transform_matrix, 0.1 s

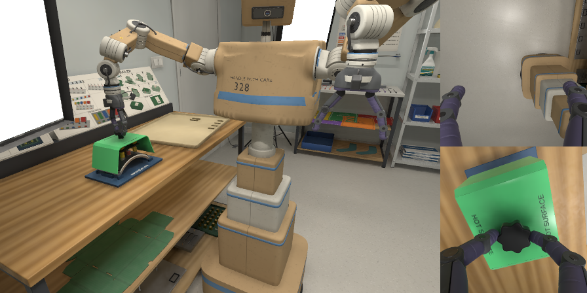R 380 -467 170, 0 0 -100, 31 95 0, 38, tips 0 -27 146, 0 27 146. L 388 332 284, 0 0 -100, 0 -100 0, 126, tips 0 75 146, 0 -74 147. Base. Camera 1048 320 485, -82 -42 -38, -45 89 -2
right matrix: -0.951 0.309 -0.005 0.380 0.309 0.951 0.003 -0.467 0.005 0.001 -1.000 0.170; gripper: 0.038; thumb: 0.000 -0.027 0.146; index: 0.000 0.027 0.146
left matrix: 1.000 0.001 -0.002 0.388 0.001 -1.000 -0.001 0.332 -0.002 0.001 -1.000 0.284; gripper: 0.126; thumb: 0.000 0.075 0.146; index: 0.000 -0.074 0.147
base: 0.000 0.000 0.000

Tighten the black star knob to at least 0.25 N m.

right matrix: -0.681 0.732 0.000 0.382 0.732 0.681 0.008 -0.466 0.006 0.006 -1.000 0.171; gripper: 0.023; thumb: 0.000 -0.011 0.141; index: 0.000 0.004 0.139
left matrix: 1.000 0.001 -0.002 0.389 0.001 -1.000 0.000 0.332 -0.002 0.000 -1.000 0.285
